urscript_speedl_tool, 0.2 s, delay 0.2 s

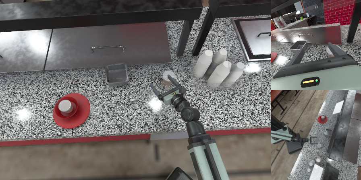R 102 853 459, -44 31 84, 89 0 46, 100. Camera 1015, -4 90 43, 100 4 0

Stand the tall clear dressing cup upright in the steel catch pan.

speedl(in_tool([0.002, 0.118, -0.029, -0.10, 0.03, 0.03]), a=5)
rq_move(23)
